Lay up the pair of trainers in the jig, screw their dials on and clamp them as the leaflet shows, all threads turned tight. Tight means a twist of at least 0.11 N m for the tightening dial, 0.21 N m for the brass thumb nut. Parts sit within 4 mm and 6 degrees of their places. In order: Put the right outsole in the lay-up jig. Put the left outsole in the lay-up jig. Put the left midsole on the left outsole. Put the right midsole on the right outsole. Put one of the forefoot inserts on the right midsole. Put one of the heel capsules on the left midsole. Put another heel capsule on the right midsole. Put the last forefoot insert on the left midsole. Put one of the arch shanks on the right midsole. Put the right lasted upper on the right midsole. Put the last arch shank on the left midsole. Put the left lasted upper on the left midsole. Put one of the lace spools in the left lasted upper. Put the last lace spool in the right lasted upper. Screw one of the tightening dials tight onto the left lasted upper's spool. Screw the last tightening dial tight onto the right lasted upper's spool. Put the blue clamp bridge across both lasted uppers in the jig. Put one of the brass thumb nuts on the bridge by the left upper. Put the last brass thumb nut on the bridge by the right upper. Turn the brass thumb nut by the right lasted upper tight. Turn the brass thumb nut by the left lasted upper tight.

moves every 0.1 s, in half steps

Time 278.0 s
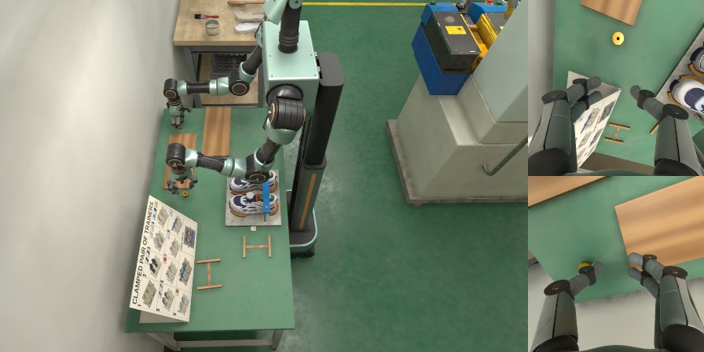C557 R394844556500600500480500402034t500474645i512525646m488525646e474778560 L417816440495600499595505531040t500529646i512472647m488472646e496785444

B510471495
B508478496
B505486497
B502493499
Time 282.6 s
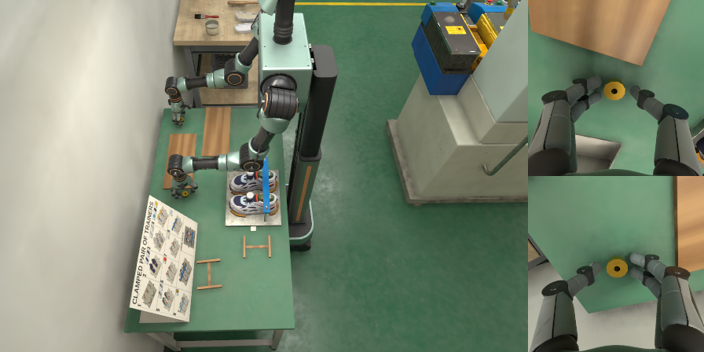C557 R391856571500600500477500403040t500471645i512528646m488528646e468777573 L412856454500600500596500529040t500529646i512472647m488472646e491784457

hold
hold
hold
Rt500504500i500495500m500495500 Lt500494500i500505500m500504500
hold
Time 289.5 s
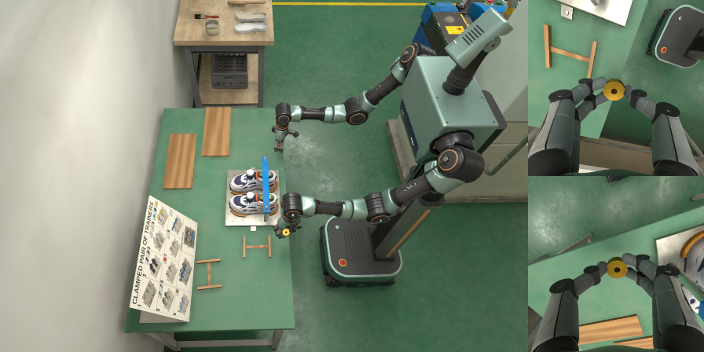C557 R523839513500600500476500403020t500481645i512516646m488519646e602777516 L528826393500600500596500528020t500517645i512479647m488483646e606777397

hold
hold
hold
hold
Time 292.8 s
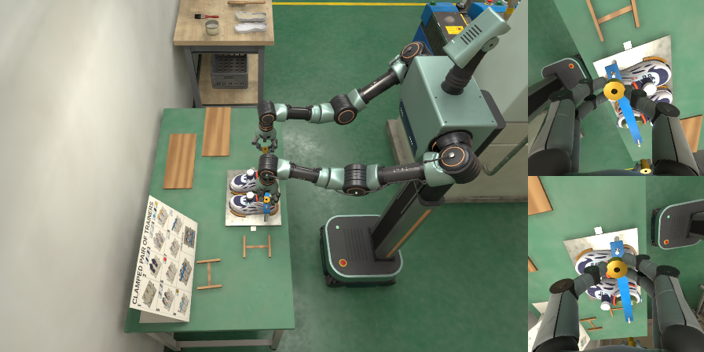C557 R504809486499600500600501491020t500481645i512516646m488519646e583758499 L505809422500600500406500534020t500518646i512480646m488483646e585756413

hold
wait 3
R506518501 L506518501
R506538501500500498500 L508538500
R506548501 L508548500
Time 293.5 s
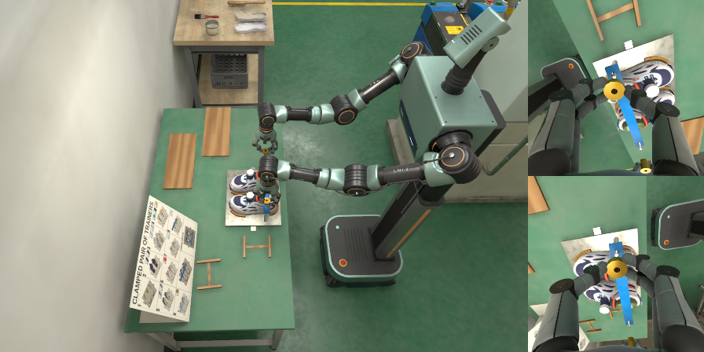C557 R505813486500600500600500491020t500481645i512516646m488519646e584758499 L506813422500600500406500534020t500518646i512480646m488483646e586757413

R502538500 L504540499500500500500
R504530499 L504530499
R504518501 L504518499
L504506499500500500500
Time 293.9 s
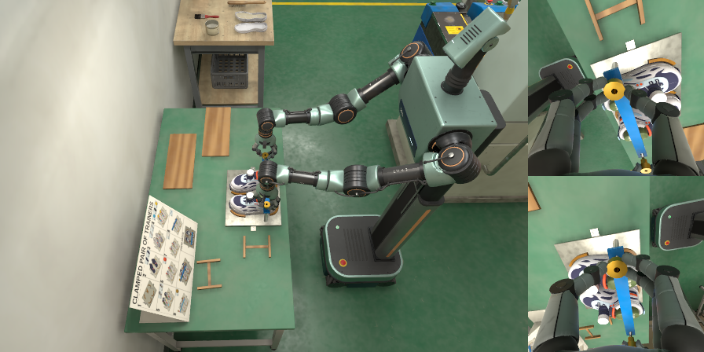C557 R504820486501600500600499491020t500481645i512516646m488519646e583758500 L506820422500600500406500534020t500518646i512480646m488483646e586757413

hold
R504496499
hold
hold
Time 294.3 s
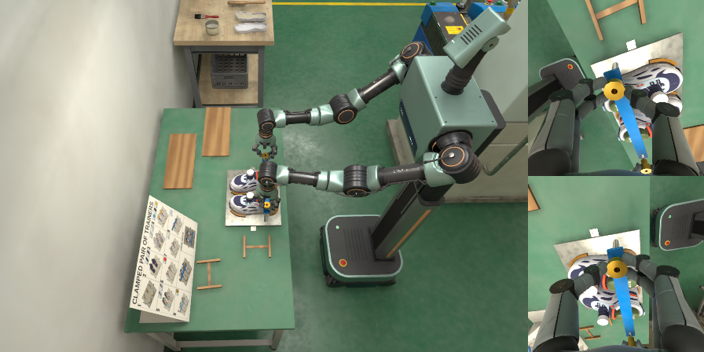C557 R504820486500600500600500491020t500481645i512516646m488519646e583758500 L506820422500600500406500534020t500518646i512480646m488483646e586757413

hold
hold
hold
R504496499
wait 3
R504502501 L504502501
R504506501 L504506501
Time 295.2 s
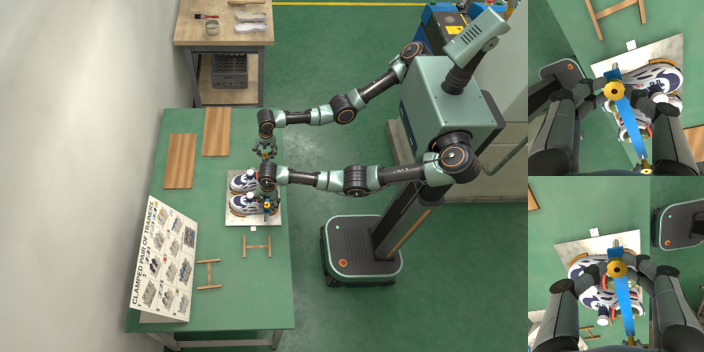C557 R504821486500600500600500491020t500481645i512516646m488519646e583758500 L506821422500600500406500534020t500518646i512480646m488483646e586757412

R504510501 L504508501
R502508500500506500500 L504508499500506500500
R504504499500534500500 L504504499500534500500
R504498499500568502500 L506500501500566500500
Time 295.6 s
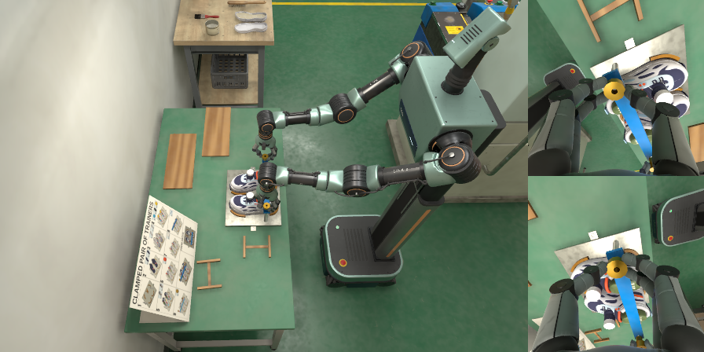C557 R504822486500600500597500475020t500480645i512516646m488519646e583758500 L506822422500600500413500549020t500518646i512480646m488483646e585756412

R504498499500596502500 L506500501500596500500
R504498499500610500500 L506500501500612500500
R504498499500618500500 L506500501500620500500
R502498500500622500500 L506500499500622500500
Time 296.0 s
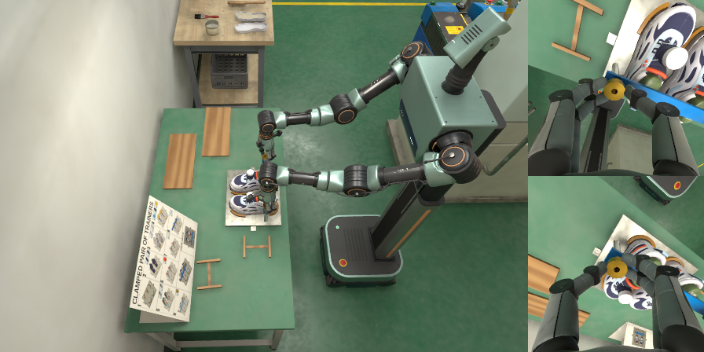C557 R505822486500600500550500414020t500481645i512516646m488519646e584758500 L507822422500600500474500597019t500518646i512480646m488483646e586757413

R502498500500622500500 L506500499500622500500
R502498500500622500500 L504500499502620500500
R502498500500620500500 L504500499502620500500
R502498500500622500500 L504500499500622500500
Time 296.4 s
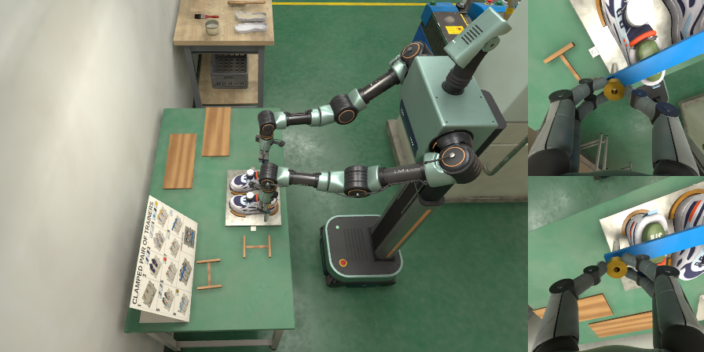C557 R505822486500600500467500406020t500480645i512516646m488518646e584758500 L507822422500600500556500583019t500518646i512480646m488483646e586757412

R502498501500622500500 L504500501500622500500
R502498501502622500500 L504500501500622500500
R502498501502622500500 L504500501500622500500
R502498501500622500500 L504500501500620500500
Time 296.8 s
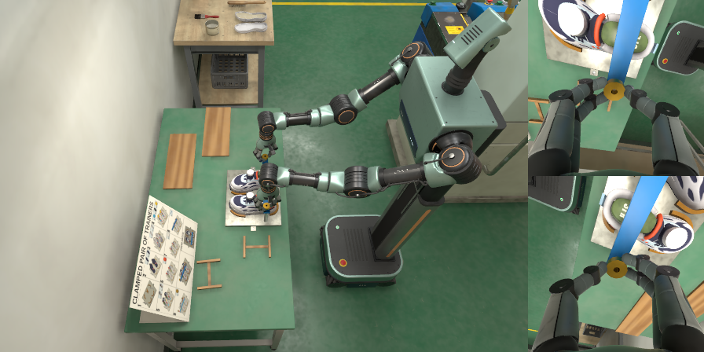C557 R505822485500600500407500464020t500480645i512516646m488519646e584758500 L507822421500600500599500511019t500518646i512480646m488483646e586758412

R504498501500620500500 L504500501500620500500
R504498501500622500500 L504500501500624500500
R504498501500620500500 L504500501500622500500
R504498501500620500500 L505500503500620500500
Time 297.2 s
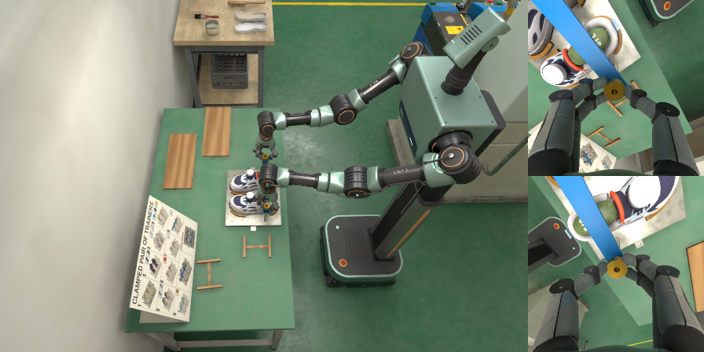C557 R505822485500600500412500548020t500481645i512516646m488519646e584758500 L507823421500600500572500431019t500518646i512480646m488483646e586758412

R506498501500620500500 L505500503500620500500
R506498501500624500500 L505500503500622500500
R506498501500620500500 L505500503500620500500
R506498501500622500500 L507500502500622500500
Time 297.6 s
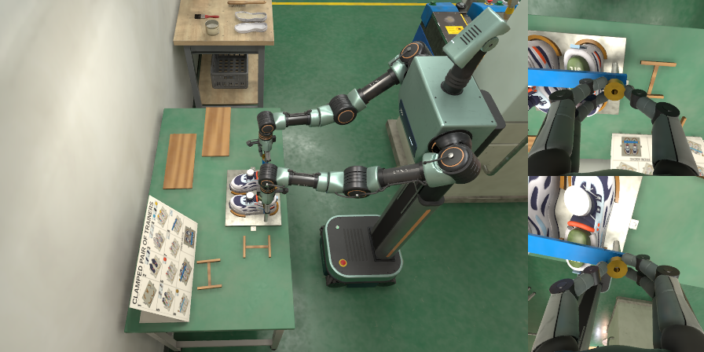C557 R504822485500600500480500598020t500481645i512516646m488519646e584758500 L506823421500600500494500400019t500518646i512481646m488483646e586758412

R506498501500620500500 L507500502500620500500
R506498501500622498500 L507500502500622500500
R506498499500620498500 L507500502500622498500
R506496499500618500500 L507500502500620498500
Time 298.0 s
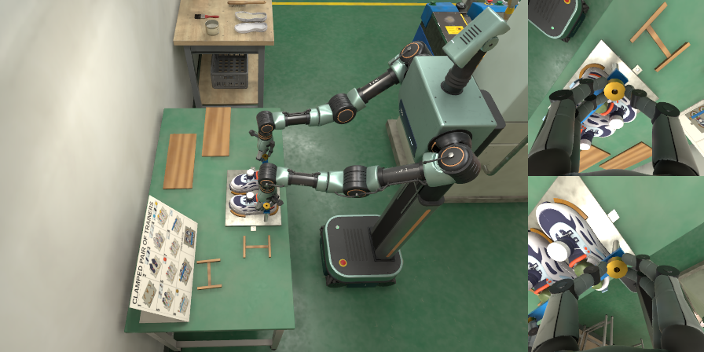C557 R504823486501600500562499579020t500481645i512516646m488519646e583757500 L506823422500600500420500440019t500518646i512481646m488484646e586757412

R506496499500602500500 L507500502500602500500
R506498499500584500500 L506500501500584500500t500487495i500510497m500507498
R505496497500548500500 L506500501500548500500
R505496497500518500500 L506500501500518500500
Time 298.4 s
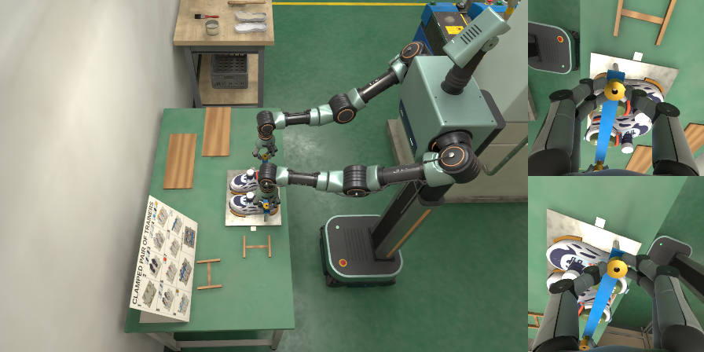C557 R504823486500600500592499540020t500481645i512516646m488519646e583757500 L506823422500600500401500485019t500518646i512481646m488483646e586757412

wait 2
Rt500509497i500495498m500492497 Lt500490496i500507498m500506498
Rt500503499i500498499m500497499 Lt500497499i500503499m500502499
Rt500499500i500501500m500501500 Lt500501500i500499500m500499500
Rt500498500i500502500m500502500 Lt500502500i500498500m500498500
Rt500498500i500503500m500503500 L506500499t500503500i500496500m500496500
